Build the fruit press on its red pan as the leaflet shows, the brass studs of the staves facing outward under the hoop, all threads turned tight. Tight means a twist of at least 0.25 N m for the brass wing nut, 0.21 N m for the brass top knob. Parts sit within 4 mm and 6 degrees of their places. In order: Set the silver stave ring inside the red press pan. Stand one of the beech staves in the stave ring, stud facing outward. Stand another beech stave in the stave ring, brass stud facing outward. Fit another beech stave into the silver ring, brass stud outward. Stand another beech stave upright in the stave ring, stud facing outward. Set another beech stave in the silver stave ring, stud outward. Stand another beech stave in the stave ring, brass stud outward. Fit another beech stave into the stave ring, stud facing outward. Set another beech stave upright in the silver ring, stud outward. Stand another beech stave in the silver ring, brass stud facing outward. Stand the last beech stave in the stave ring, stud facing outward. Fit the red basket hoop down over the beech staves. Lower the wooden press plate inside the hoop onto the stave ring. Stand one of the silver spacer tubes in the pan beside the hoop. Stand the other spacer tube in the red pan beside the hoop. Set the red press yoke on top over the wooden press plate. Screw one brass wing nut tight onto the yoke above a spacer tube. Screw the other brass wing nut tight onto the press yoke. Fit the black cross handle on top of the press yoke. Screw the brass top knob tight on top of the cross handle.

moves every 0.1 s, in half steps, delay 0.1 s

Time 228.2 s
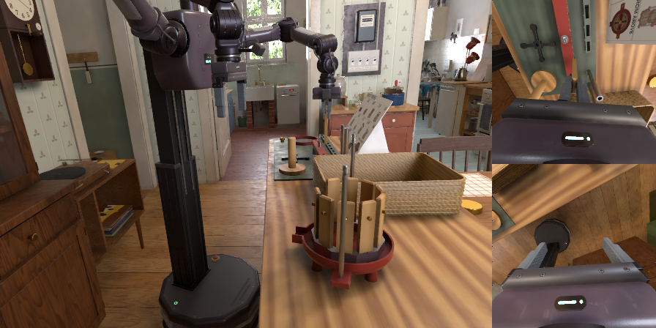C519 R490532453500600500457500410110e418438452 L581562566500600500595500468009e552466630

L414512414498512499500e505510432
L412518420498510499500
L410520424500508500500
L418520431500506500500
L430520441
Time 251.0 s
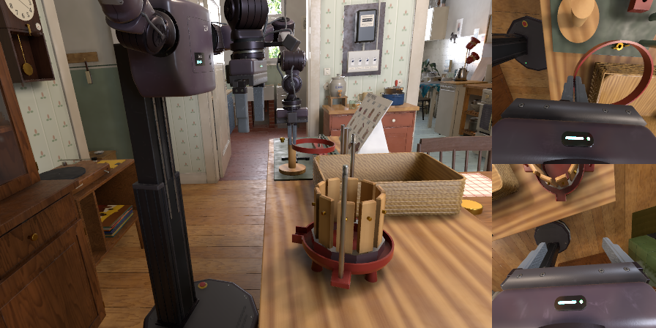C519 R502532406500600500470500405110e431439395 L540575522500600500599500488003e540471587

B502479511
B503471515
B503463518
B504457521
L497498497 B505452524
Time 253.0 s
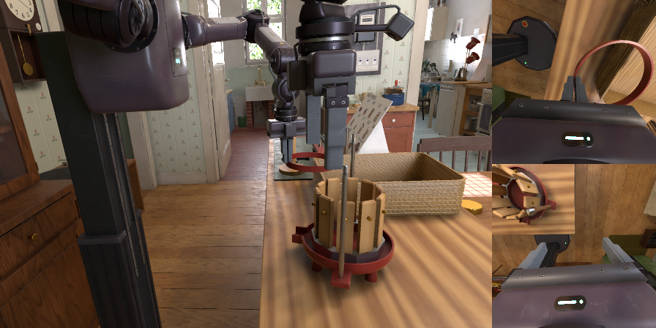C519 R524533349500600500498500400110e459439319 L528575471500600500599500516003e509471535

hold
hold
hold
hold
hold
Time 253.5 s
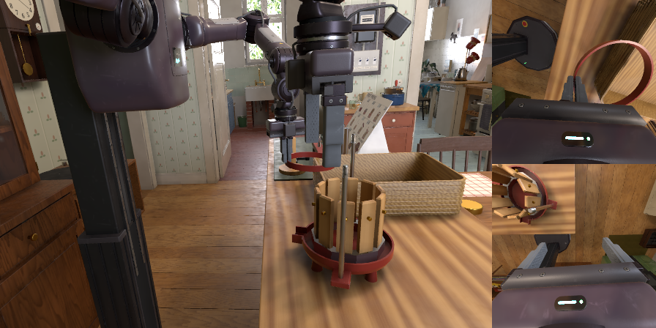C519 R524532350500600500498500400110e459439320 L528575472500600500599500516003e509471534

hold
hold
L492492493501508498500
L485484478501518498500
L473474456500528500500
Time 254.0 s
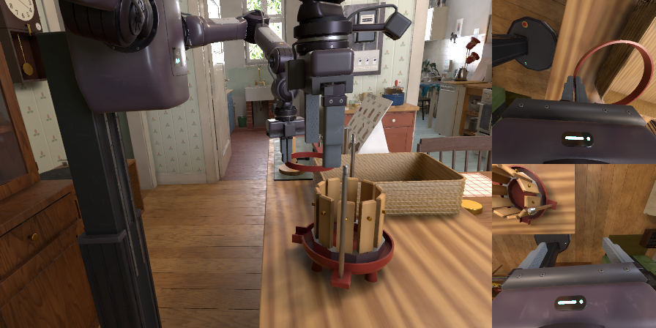C519 R524532350500600500498500400110e459439319 L527574471500600500599500514003e510471534

L464466439500534500500
L457458423501536498500
L457450411499534497500e527472423
L465452403500532500500e527470412
L482458396500532500500e520456397
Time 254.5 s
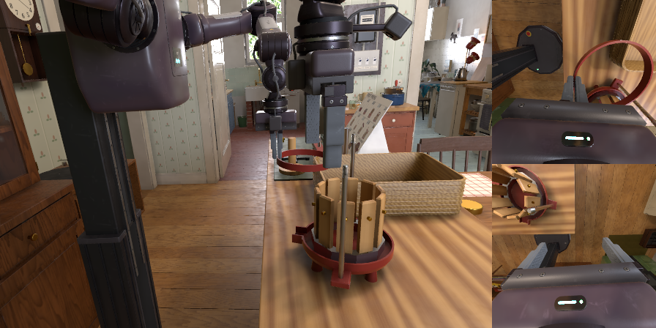C519 R524532349500600500498500400110e459439319 L518565452501600500599499483003e516466519

L508468395498530499500e511460391
L534480398498526499500e505478402
L554492407498524499500
L567500420499522497500
L563508435499518497500
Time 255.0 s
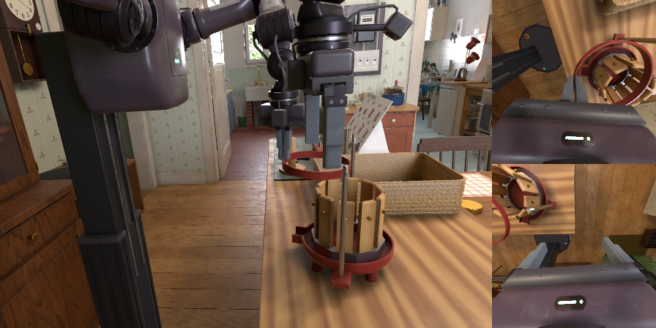C519 R524532349500600500498500400110e459439320 L522558423499600501590501457003e519459491

L553512453499514497500
L532516475499510497500
L513518492
L504512501
hold
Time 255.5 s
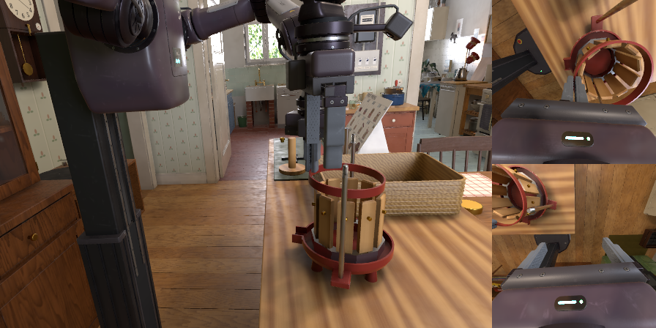C519 R524532349500600500498500400110e459439320 L534562411500600501584501446003e517462477

hold
hold
L503508499496500494500
L507516498494500492500
L504514501496500494500
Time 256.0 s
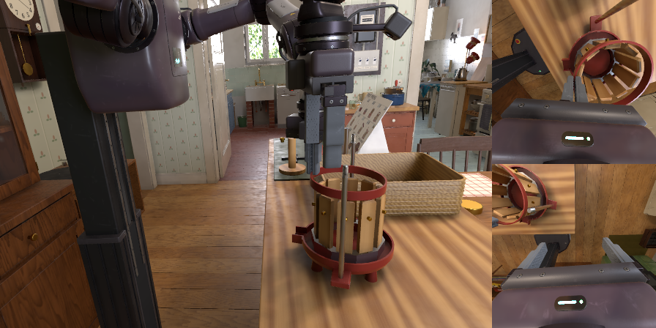C519 R524532349500600500498500400110e459439320 L535564411501600499584499446003e518463478

L501510503
L499508504
L497508503
L497508503
L497508503
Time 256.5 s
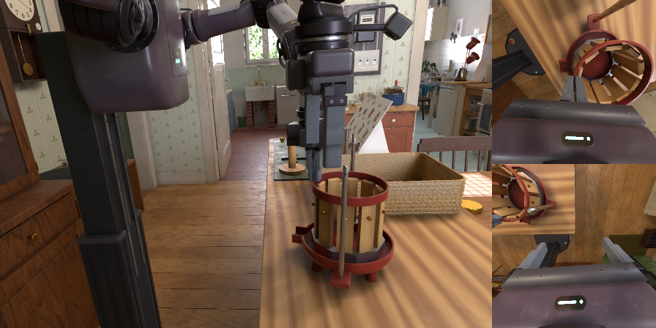C519 R524532349500600500498500400110e459439320 L536568411503600498584496446003e518466478

L499504502
hold
hold
hold
L497498503500500500540
L497498503500500500540
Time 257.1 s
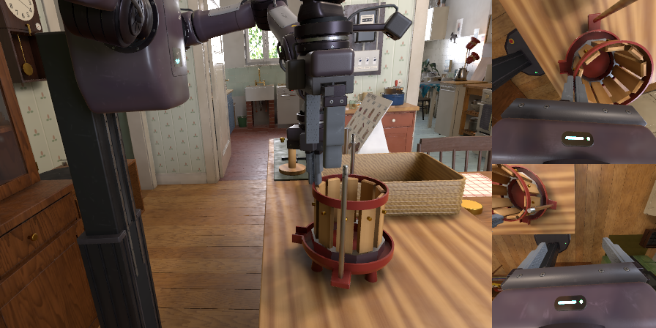C519 R524532349500600500498500400110e459439320 L536569411503600498584496446003e518467478

L497498501501500498540
L497498501499500497540
L497498501498500499540
L497498503500500500538
hold
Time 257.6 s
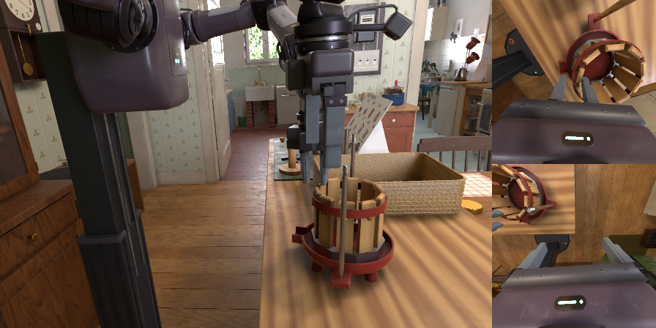C519 R524532349500600500498500400110e459439320 L536569411503600498584496446037e518467478

hold
hold
hold
L499492504
L498480506
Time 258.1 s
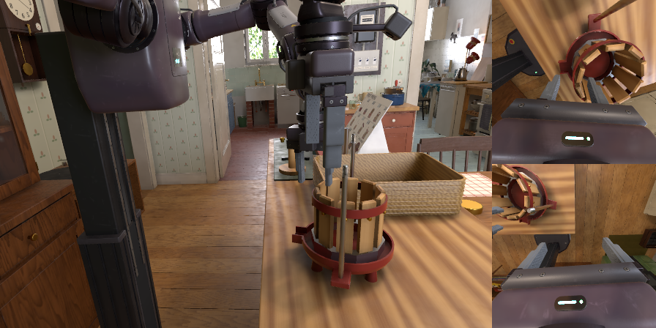C519 R524532349500600500498500400110e459439320 L536569411504600498584496446054e518466478

L499472521
L500474547
L500476577
L503474601
L503474616
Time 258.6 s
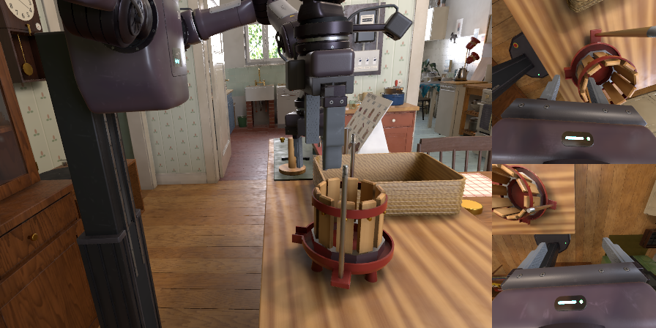C519 R524532349500600500498500400110e459439320 L537562423504600498584496446054e519462488

L503474624
L501474623e475476608
L501474623e465474600
L503476624501502503500e458478595
L503478624
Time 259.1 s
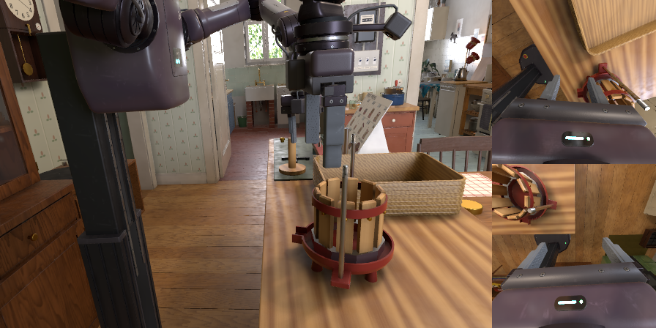C519 R524532349500600500498500400110e459439319 L538555457504600498584496446054e513455519

L503482624501502503500
L502490626
L501500628503502503500e446506570
L504512627e448508558
L505520623502502501500e447528560
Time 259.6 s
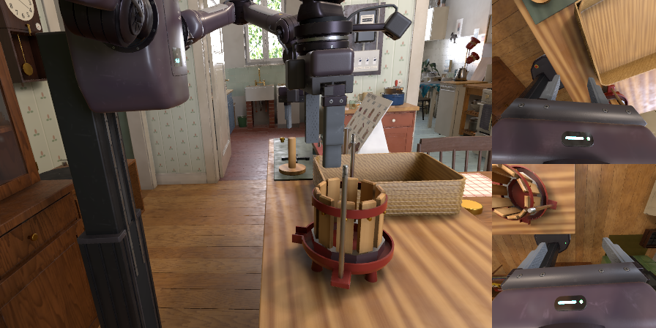C519 R524532350500600500498500400110e459439319 L540553492501600499583498444054e498454544

L505526623e452542553
L505528623e453530543
L506530621e458536536
L507530619502502501500e464540530
L505534618e471534522
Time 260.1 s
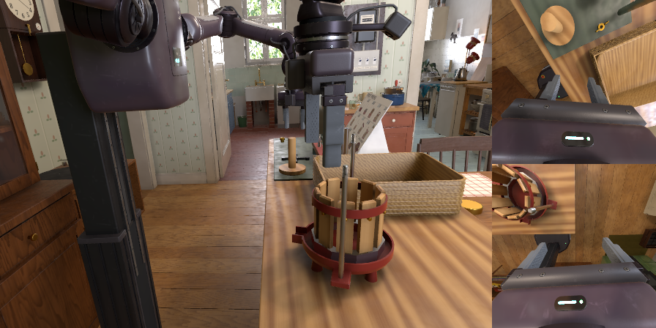C519 R524532350500600500498500400110e459439319 L542561525501600499582499443054e483463559

L504530608e478526515
L504526591
L503524563
L499524532e504516499
L499516510e504516499
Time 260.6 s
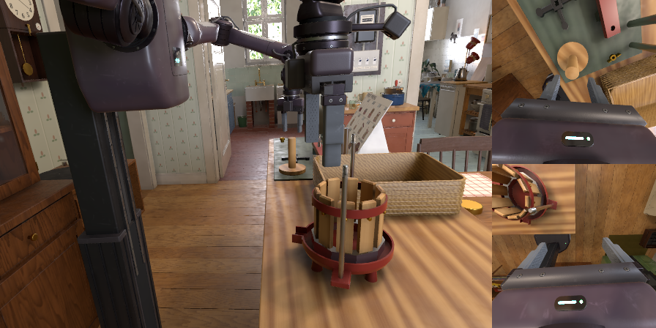C519 R524532350500600500498500400110e459439319 L544569550500600499582500443054e477470563

L497506501
hold
hold
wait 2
L499498497
L499498496
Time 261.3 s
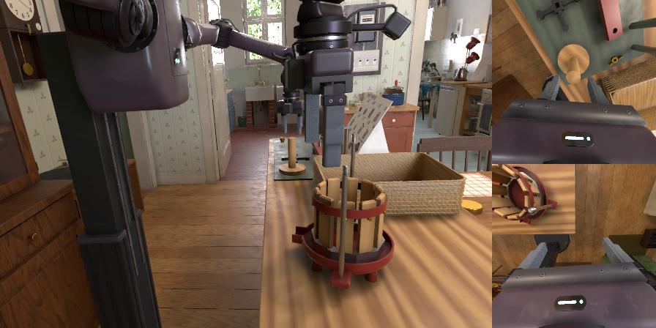C519 R524532350500600500498500400110e459439320 L544571551500600500582500443054e477472563

hold
hold
hold
L494516498
L494536500
L496542501
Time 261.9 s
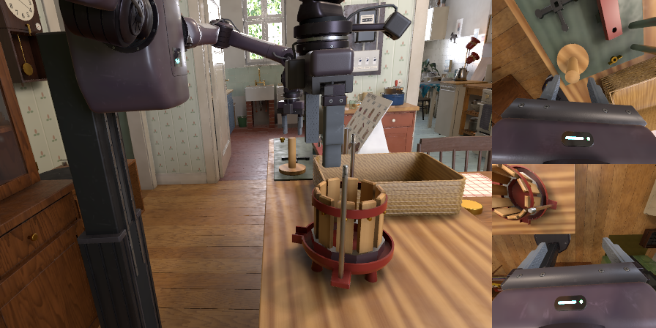C519 R524532350500600500498500400110e459439320 L544574550500600500582500443054e478473563

L496538499e515518493
L496522499e507516498
hold
hold
hold
